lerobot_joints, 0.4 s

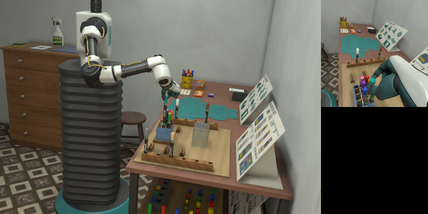R joints 14 57 96 104 -81 -26, 422 -343 259, -20 43 -88, 74 66 15, 4, tips 15 34 124, 16 60 125, 7 45 63, -10 43 56, -22 42 51. Torso joints 455. Base. Camera 411 -1879 731, -1 95 -32, 100 3 7
{"j1.pos": 13.7, "j2.pos": 57.3, "j3.pos": 96.2, "j4.pos": 104.2, "j5.pos": -81.0, "j6.pos": -25.7, "grip.pos": 4, "thumb_x.pos": 15.2, "thumb_y.pos": 33.6, "thumb_z.pos": 124.1, "index_x.pos": 15.6, "index_y.pos": 59.8, "index_z.pos": 125.2, "middle_x.pos": 7.0, "middle_y.pos": 45.3, "middle_z.pos": 62.6, "ring_x.pos": -10.0, "ring_y.pos": 42.9, "ring_z.pos": 56.0, "little_x.pos": -21.7, "little_y.pos": 41.6, "little_z.pos": 51.1, "t1.pos": 454.5, "forward.pos": 0.0, "left.pos": 0.0, "turn_left.pos": 0.0}

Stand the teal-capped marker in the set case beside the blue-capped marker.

{"j1.pos": 13.3, "j2.pos": 55.9, "j3.pos": 96.1, "j4.pos": 102.8, "j5.pos": -80.8, "j6.pos": -26.0, "grip.pos": 0, "thumb_x.pos": 16.9, "thumb_y.pos": 50.6, "thumb_z.pos": 118.3, "index_x.pos": 18.3, "index_y.pos": 44.0, "index_z.pos": 119.5, "middle_x.pos": 6.9, "middle_y.pos": 45.4, "middle_z.pos": 62.6, "ring_x.pos": -10.1, "ring_y.pos": 42.3, "ring_z.pos": 56.2, "little_x.pos": -21.2, "little_y.pos": 41.2, "little_z.pos": 51.7, "t1.pos": 454.5, "forward.pos": 0.0, "left.pos": 0.0, "turn_left.pos": 0.0}
